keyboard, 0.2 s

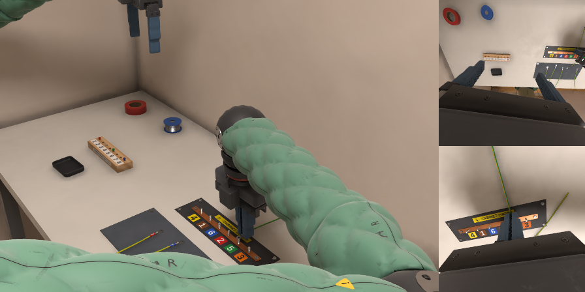R 51 591 737, 6 100 4, 61 0 -79, 3. L -154 319 1022, 0 100 0, 46 0 -89, 110. Camera 1419, 0 49 87, 100 0 0

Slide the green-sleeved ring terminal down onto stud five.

R> f2 x3 L> d1
